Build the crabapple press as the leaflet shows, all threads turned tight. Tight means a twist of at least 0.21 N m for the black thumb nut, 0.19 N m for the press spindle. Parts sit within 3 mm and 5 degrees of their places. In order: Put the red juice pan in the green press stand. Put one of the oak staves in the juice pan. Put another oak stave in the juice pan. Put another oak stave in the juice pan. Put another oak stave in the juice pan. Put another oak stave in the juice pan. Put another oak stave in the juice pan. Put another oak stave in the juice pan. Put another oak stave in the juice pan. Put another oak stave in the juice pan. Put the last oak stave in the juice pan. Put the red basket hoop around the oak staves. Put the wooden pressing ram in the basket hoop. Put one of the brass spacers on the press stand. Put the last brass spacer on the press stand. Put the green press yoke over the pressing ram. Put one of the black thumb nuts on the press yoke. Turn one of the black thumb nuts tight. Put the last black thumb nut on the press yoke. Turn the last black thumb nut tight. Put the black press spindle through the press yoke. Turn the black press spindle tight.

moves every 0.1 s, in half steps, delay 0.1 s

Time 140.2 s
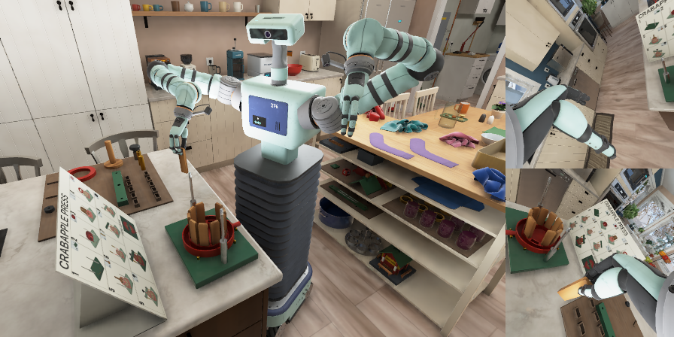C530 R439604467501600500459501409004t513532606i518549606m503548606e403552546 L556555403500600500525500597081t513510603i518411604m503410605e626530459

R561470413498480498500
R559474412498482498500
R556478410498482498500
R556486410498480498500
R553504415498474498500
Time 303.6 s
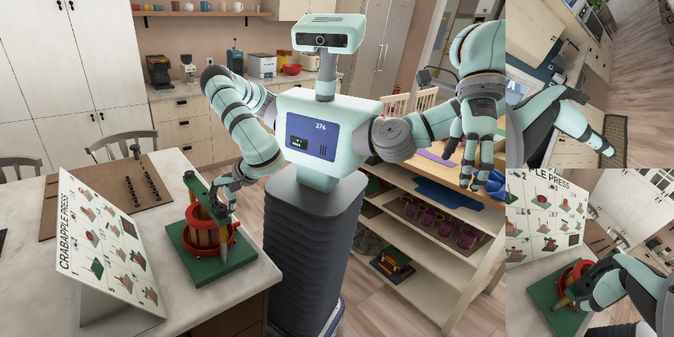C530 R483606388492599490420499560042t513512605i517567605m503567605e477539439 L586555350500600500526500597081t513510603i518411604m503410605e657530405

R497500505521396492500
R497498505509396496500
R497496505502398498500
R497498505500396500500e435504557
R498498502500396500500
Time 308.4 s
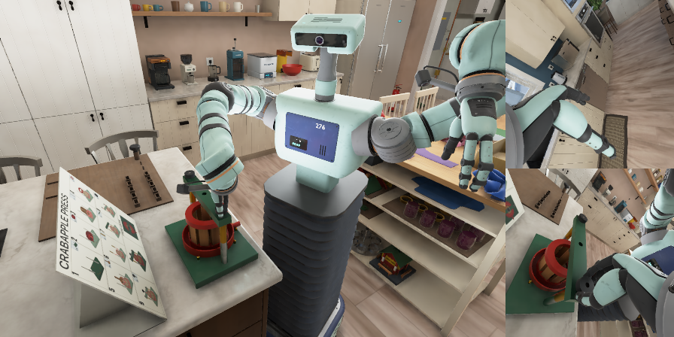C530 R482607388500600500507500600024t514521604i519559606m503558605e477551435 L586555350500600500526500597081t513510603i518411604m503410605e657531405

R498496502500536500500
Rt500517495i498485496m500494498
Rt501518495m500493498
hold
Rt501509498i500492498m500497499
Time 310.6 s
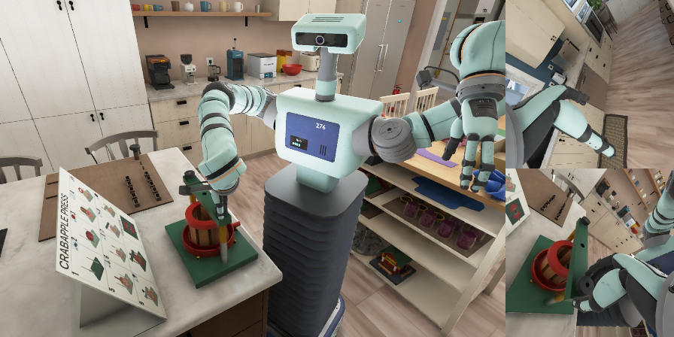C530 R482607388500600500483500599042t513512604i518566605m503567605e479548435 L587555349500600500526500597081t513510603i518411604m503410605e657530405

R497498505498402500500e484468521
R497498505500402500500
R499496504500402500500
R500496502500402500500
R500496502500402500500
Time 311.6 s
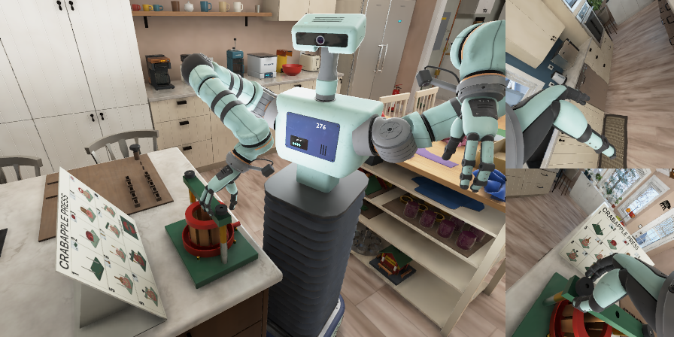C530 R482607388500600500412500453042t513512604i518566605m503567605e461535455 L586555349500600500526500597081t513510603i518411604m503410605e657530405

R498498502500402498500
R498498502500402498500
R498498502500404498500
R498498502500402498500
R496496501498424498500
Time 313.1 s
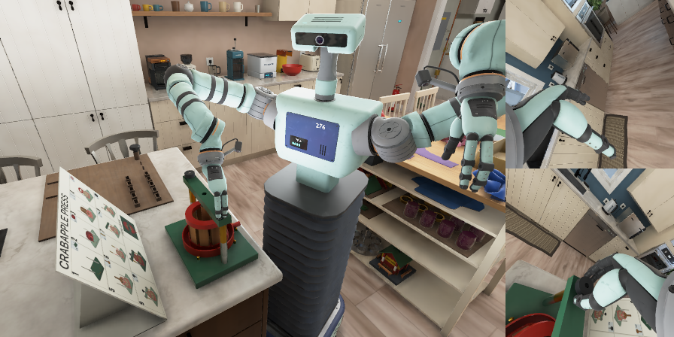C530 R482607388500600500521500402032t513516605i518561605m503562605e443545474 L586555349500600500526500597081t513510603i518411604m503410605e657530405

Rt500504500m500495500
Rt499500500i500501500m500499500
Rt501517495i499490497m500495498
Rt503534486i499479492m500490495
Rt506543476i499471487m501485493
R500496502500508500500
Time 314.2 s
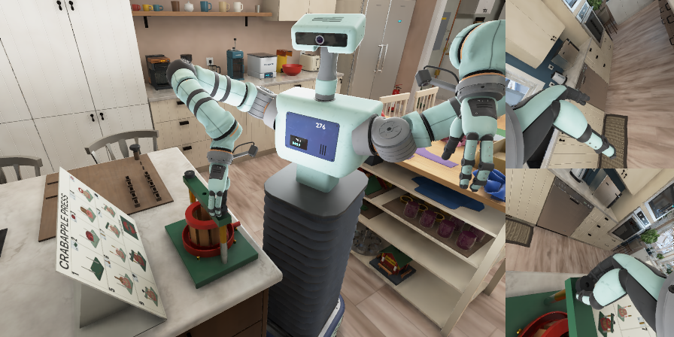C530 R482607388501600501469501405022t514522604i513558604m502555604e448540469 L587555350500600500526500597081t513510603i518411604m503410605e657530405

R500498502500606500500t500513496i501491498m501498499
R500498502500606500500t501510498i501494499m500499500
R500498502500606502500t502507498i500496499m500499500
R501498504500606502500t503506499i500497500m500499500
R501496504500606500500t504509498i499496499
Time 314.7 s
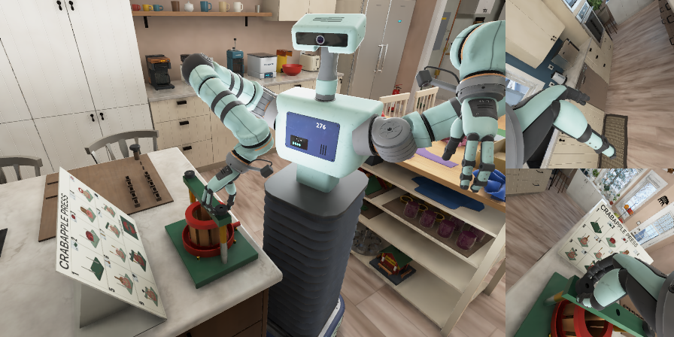C530 R482607388501600499407500464024t510520604i518557605m503556605e464534451 L587555349500600500526500597081t513510603i518411604m503410605e657530405

R500498502502606500500t505514497i499493498m500497499e548526452
R500498502502606500500t505521494i499488496m500495498
R500498502500604500500t506522493i499487496m500494498
R500498502500604500500t506522493
R500498502500606498500i499486496m501494498
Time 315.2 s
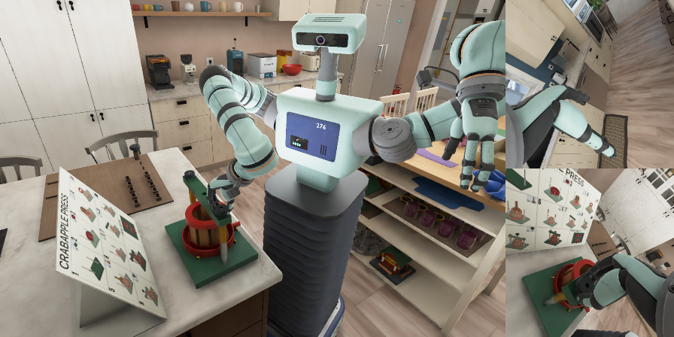C530 R482607388499600500426500567023t510521604i518557605m503556605e477541439 L587555349500600500526500597081t513510603i518411604m503410605e657530405

R500496502500606498500t506521494
R500498502500604498500t505518495i500488497
R498498502498604498500t505516496i500489498m500496499e465548500
R498498502500604498500t504511497i500491498m500497499
R498498502500598498500t503508498i499493498m500498499
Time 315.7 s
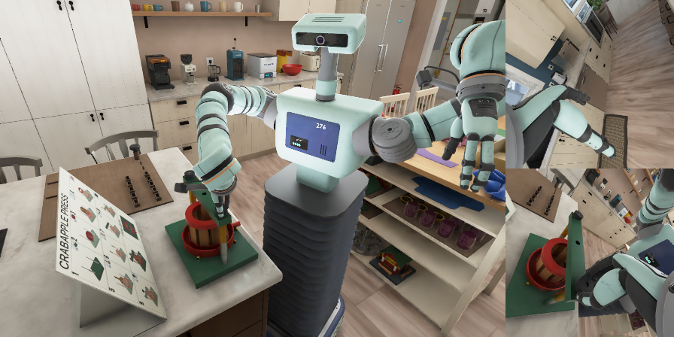C530 R482607388499600500515500599023t512522604i518558605m503556605e476552435 L587555349500600500526500597081t513510603i518411604m503410605e657530405

R497498505500562498500t503506499i499495499m500499500
R497496505500524498500t503505499i499496499
Rt504509498i499493498m500498499
Rt504512497i499491498m500496499
Rt503509498i499493498m500497499
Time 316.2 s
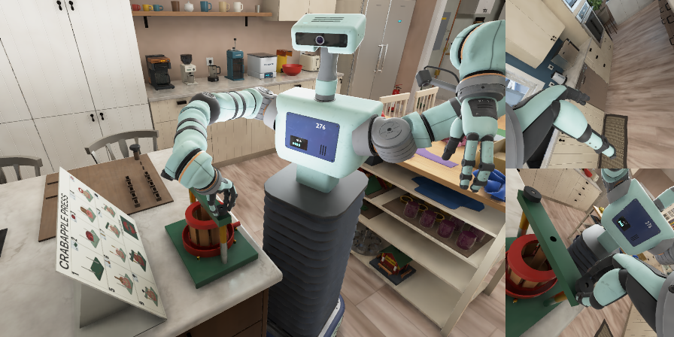C530 R482607388499600501559500581024t513521604i518558605m503556605e467558439 L587555349500600500526500597081t513510603i518411604m503410605e657530405

R499498504t500503500i500498500m500499500
Rt499499500i500501500m500501500
Rt500498500i500502500m500502500
Rt500498500i500502500m500503500
Rt500497500i500503500m500503500
Rt500495500i500505500m500507500
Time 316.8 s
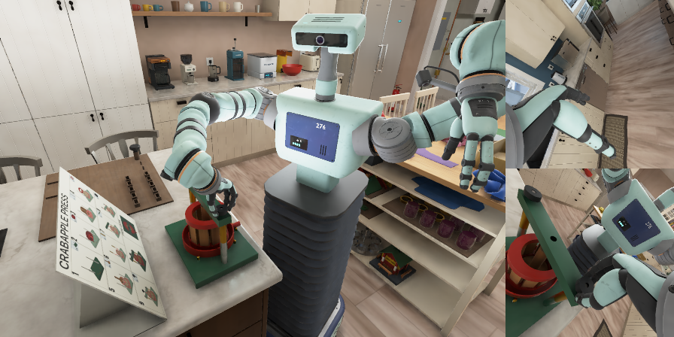C530 R482607388500600500559500581027t512519604i518560605m503557605e467558439 L586555349500600500526500597081t513510603i518411604m503410605e657530405

Rt500493500i500506500m501508500
Ri500504500
hold
hold
Rt501500500
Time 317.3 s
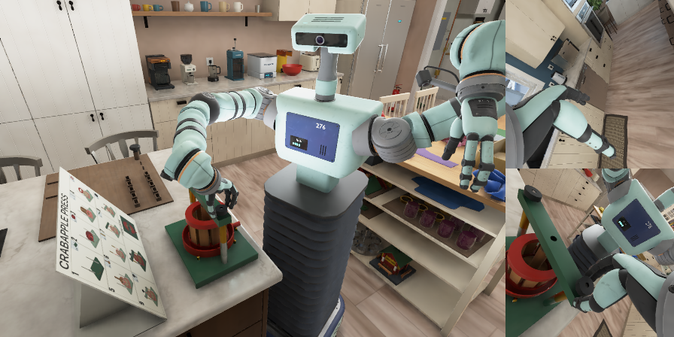C530 R482607388500600500559500581042t512512604i518566605m504567605e467558439 L586555349500600500526500597081t513510603i518411604m503410605e657530405

R501498504500492500500
R501498504500458500500
R501496504498422500500
R503496504498404500500
R503496504500400500500
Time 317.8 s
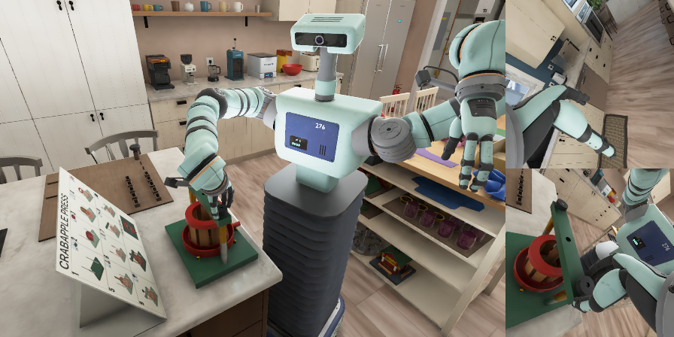C530 R482607388500600500523501597042t513512604i518566605m504567605e473554436 L586555349500600500526500597081t513510603i518411604m503410605e657530405

R499496506500400500500
R497496507500402500500
R497498505500402500500e495468515
R497498505500402500500
R499496504500402500500
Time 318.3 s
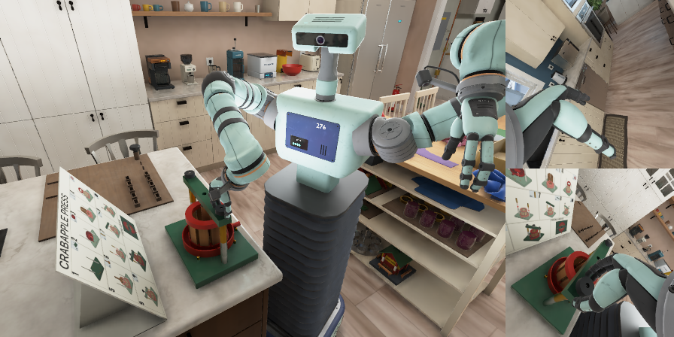C530 R482607388500600500434500575042t513512604i518566605m504567605e478543437 L586555350500600500526500597081t513510603i518411604m503410605e657530405

R501496504500402500500
R501496504500404500500
R499498504500404498500e451484544
R499498504500402498500
R498498502500402498500
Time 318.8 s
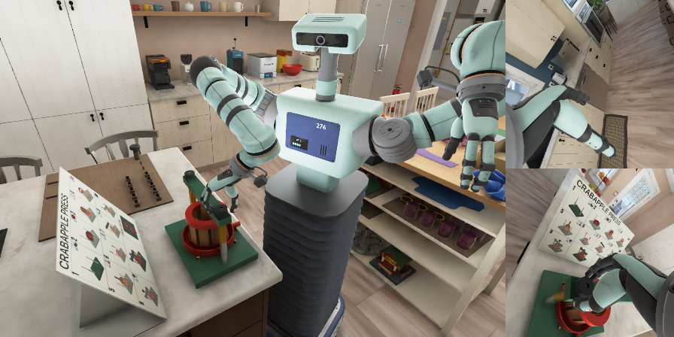C530 R482607388500600500400500500042t513512604i518566605m504567605e469535447 L587555349500600500526500597081t513510603i518411604m503410605e657530405

R498498502500402498500
R498498502500404498500
R498498502500402498500
R498498502500402498500
R498498502500402498500
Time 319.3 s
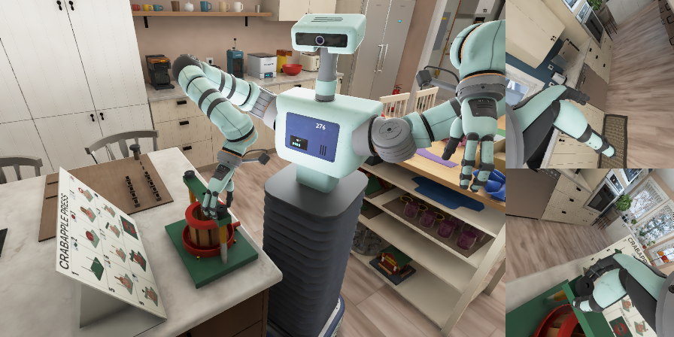C530 R482607388500600501441501419042t513512604i518566605m504567605e453537463 L586555349500600500526500597081t513510603i518411604m503410605e657531405

R498496502498410498500
R498496500498446498500
R498498500500482498500
hold
hold
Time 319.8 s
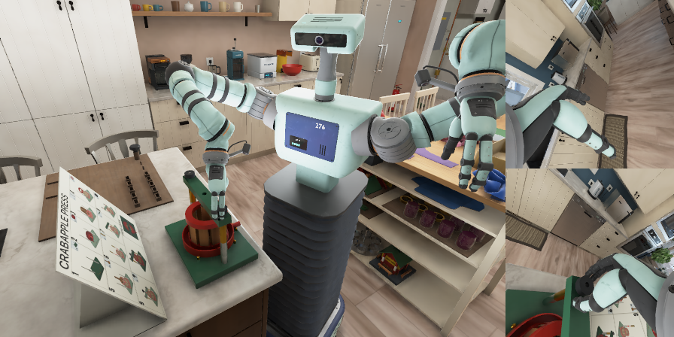C530 R482607388500600500500500400042t513512604i518566605m504567605e445542473 L586555350500600500526500597081t513510603i518411604m503410605e657531405

hold
hold
Rt500505500i500495500m500494500
Rm500490500
R498496502t500505500i500495500m500495500
Rt500504500i500495500m500495500
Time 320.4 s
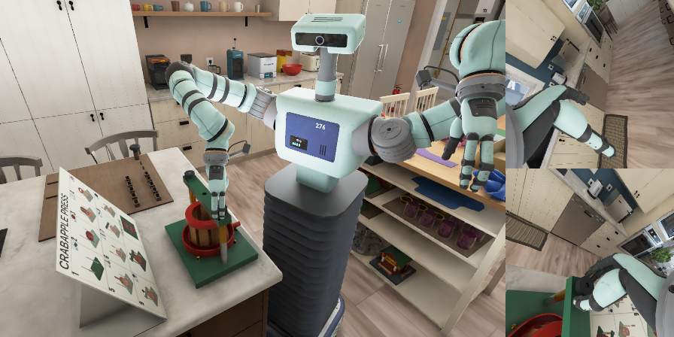C530 R482607388500600500499500400035t513515605i518563605m504562605e445542473 L586555349500600500526500597081t513510603i518411604m503410605e657531405

Rt500504500i500495500m500497500
Rt500504500
Rt499500500i500499500m500499500
Rt501517496i499488497m500495498
Rt503533487i499478492m500490496
Rt505537482i499475489m500488494
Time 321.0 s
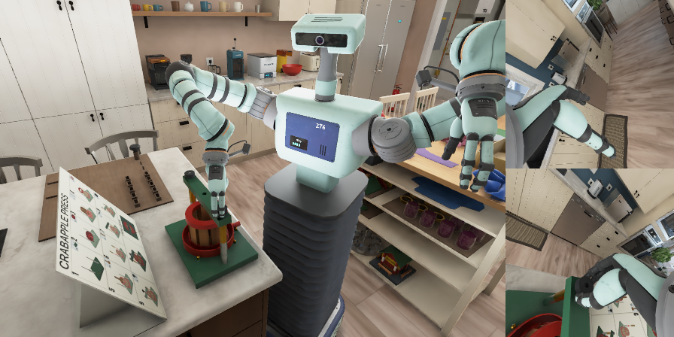C530 R482607388500600500499500400025t513519605i518558606m504556605e445542473 L586555349500600500526500597081t513510603i518411604m503410605e657531405

R501498504500524500500t504531486i499479491m500491496
R501498504500566500500t504527490i499480493m501491497
R500498502500594500500t503521493i499484495m501494498
R500496502500604500500t502514496i500488497m501496499
R500496502500606502500t502512498i500491498m500497500
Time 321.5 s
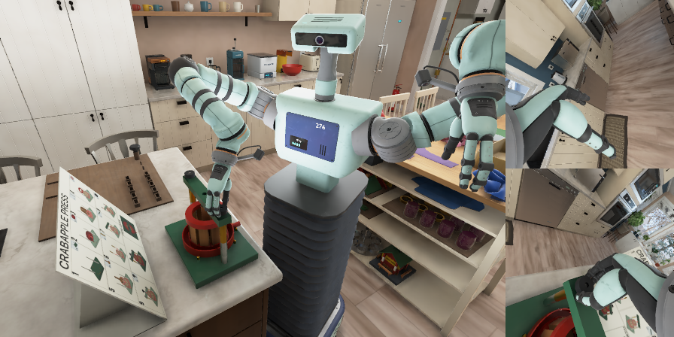C530 R482607388501600500450501414022t513521604i517557605m504555604e449539467 L586555350500600500526500597081t513510603i518411604m503410605e657531405

R500498502500606502500t501509499i500493499m500498500
R500496502500604502500t501507499i500494499m500499500
R500496502500604502500t502506499i500496499
R500498502500606502500t503505499i500497499m500499500e558516440
R501498504500606500500m500499500
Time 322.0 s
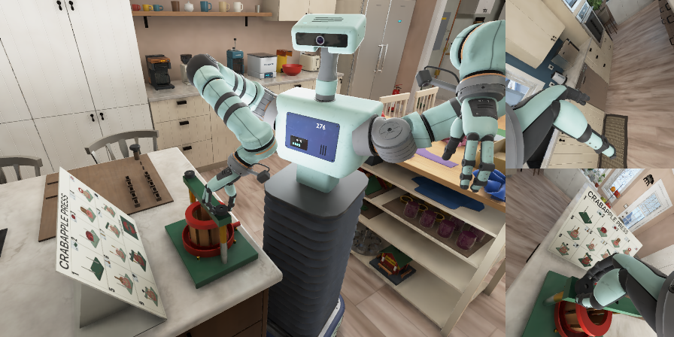C530 R482607388500600500400500495024t511519605i518557605m504555605e466534450 L587555349500600500526500597081t513510603i518411604m503410605e657531405

R502498502500606500500t503504499i500498499m500499500
R502498502500606500500i500498500m500500499
R500498502500604500500t504505499i500497499
R500496500500604500500t504509499i499493499m500497499
R500496502500604500500t504514497i499489497m500495499
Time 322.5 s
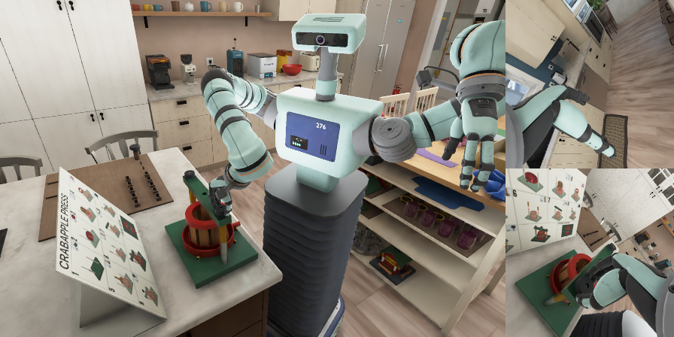C530 R482607388500600500441500581025t512519604i518558605m503556605e478542438 L587555349500600500526500597081t513510603i518411604m503410605e657530405

R500498502500604500500t505521494i499484496m500492498
R498498502500606498500t504520494i499484495e477550494
R498498502500606498500t503515496i499488497m500495498
R498498502500606498500t502510498i500491498m501497499
R498498502500604498500t502508498i500493498m501498499
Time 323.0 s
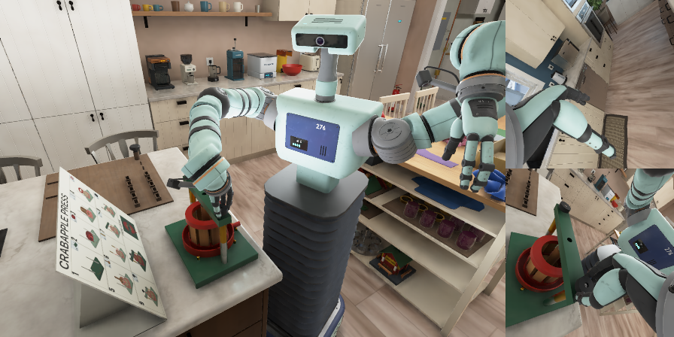C530 R482607388499600500536500593023t513521604i517558606m503555605e474553436 L587555349500600500526500597081t513510603i518411604m503410605e657531405

R498498502500582498500t501506499i500494498
R496496503500540498500t501504499m500499499
Ri499495499m500499500
Rt502505499i499494499m500498499
Rt502509498i499492498m500496499
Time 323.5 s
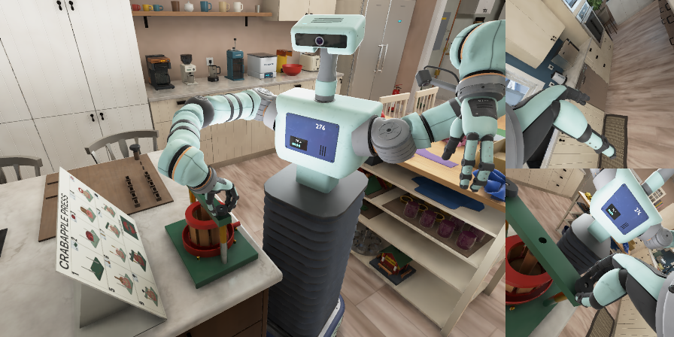C530 R482607388500600501574500567025t513520604i518558606m503556605e463561441 L587555349500600500526500597081t513510603i518411604m503410605e657531405

Rt501504499i500496499m500498499
R499498504498502500500t499500500i501500500m500501500
Rt500498500i500501500
R498496502500500500500t500498500i500502500m500502500
Rt500497500i500502500m500503500
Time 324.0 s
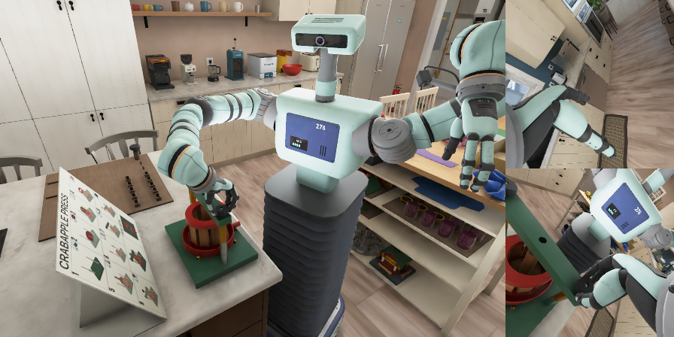C530 R482607388500600500575500567027t513519604i518560606m503557605e462561442 L586555349500600500526500597081t513510603i518411604m503410605e657531405

R501498504t500497500i500502500m500503500
Rt500493500i500507500m500509500
Rt500495500i500506500m500507500
hold
Ri500501500
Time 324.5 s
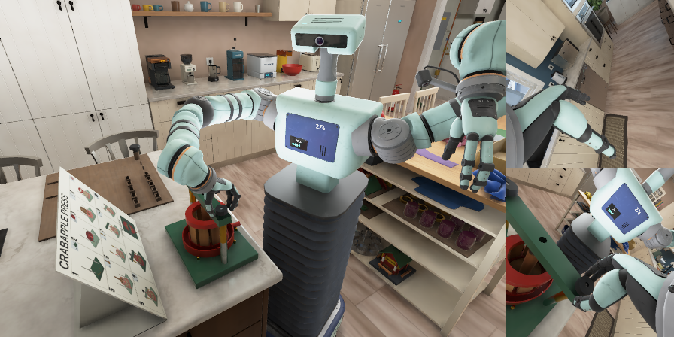C530 R482607388500600500574500567041t513513604i518566606m503566605e462561442 L586555349500600500526500597081t513510603i518411604m503410605e657531405

hold
hold
R501498504500476500500
R501498504500432500500
R501496504498402500500
R503494504498392500500
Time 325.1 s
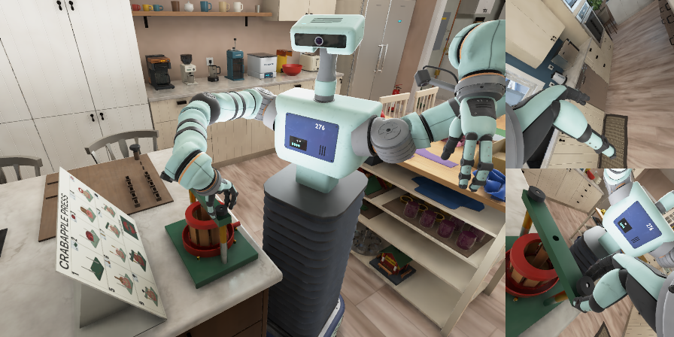C530 R482608388500600500548500587042t513512604i518567606m503566605e468558438 L586555350500600500526500597081t513510603i518411604m503410605e657531405

R501496504500390500500
R499496506500392502500
R497496507500392502500
R497498507500392500500e493462518
R499498504500392500500
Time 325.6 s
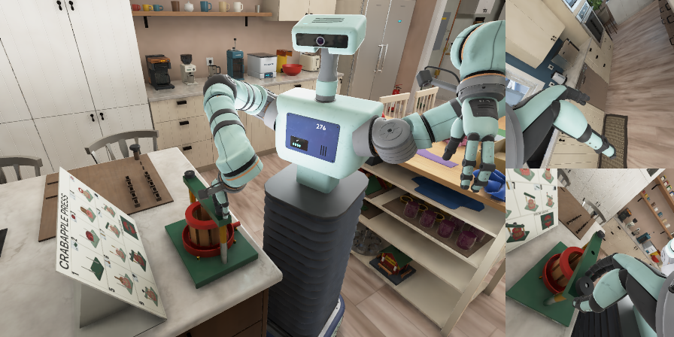C530 R482607388500600500450500586042t513512604i518567606m503566605e479545436 L587555349500600500526500597081t513510603i518411604m503410605e657531405

R498496502500394500500
R499498504500394500500
R501496504500394498500e451478544
R499498504500394498500
R498498502500392498500
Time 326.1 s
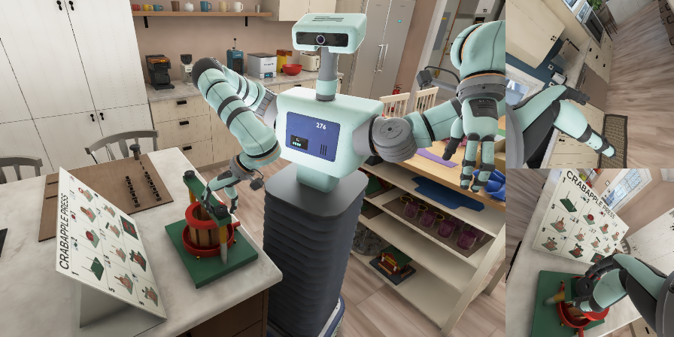C530 R482607388500600500401500512042t513512604i518567606m503567605e470536445 L587555349500600500526500597081t513510603i518411604m503410605e657530405

R499498504500394498500
R499498504500394498500
R498498502500394498500
R498498502500394498500
R498498502498418498500
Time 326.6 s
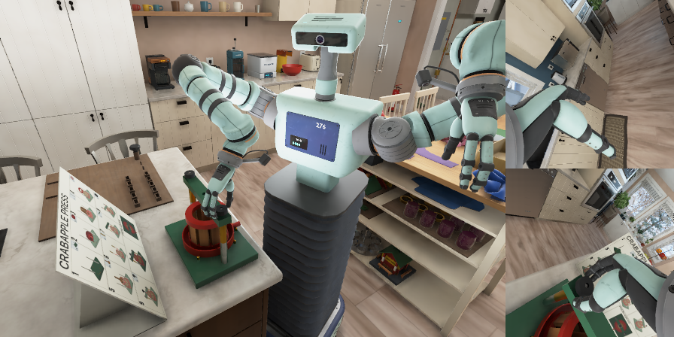C530 R482607388500600501447500415042t513512604i518567606m503567605e453537462 L586555350500600500526500597081t513510603i518411604m503410605e657530405

R498496502498462498500
hold
R500498500
hold
Rt500505500i500494500m500495500
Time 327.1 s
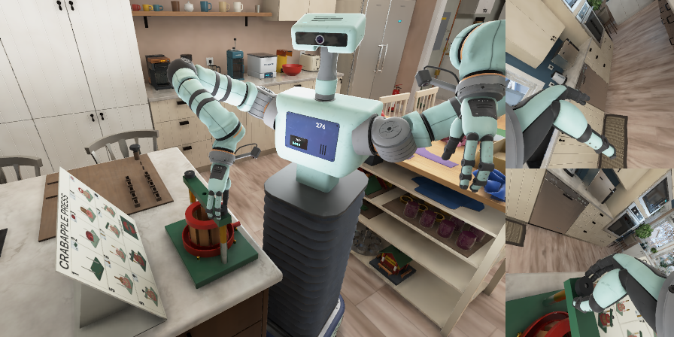C530 R482607388500600500472500404042t513512604i518567606m503567605e447540469 L586555349500600500526500597081t513510603i518411604m503410605e657530405

hold
R499498504500500500500t500505500i500494499m500495500
Rt500504500i500494499m500495500
Rt500504500m500495500
Rt500504500
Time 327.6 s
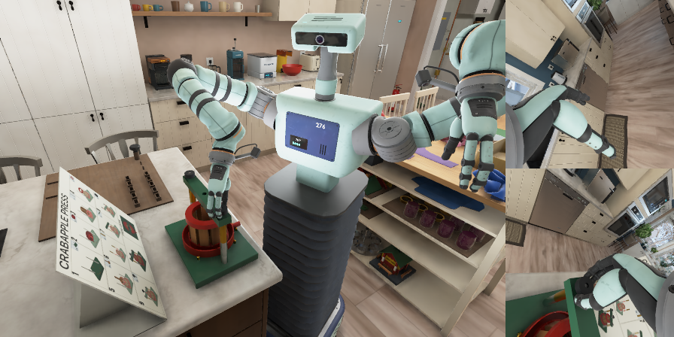C530 R482607388500600500472500404031t513517604i518560605m503561605e447540469 L586555350500600500526500597081t513510603i518411604m503410605e657530405

Rt501507499i499496499m500498499
Rt502523493i499486496m500494497
Rt504536484i499477491m501490495
Rt505539480i499474489m501488495
R498496502500524500500t505541478i499472487m501487495
R498496502500564500500t504538480i498474488m500488495
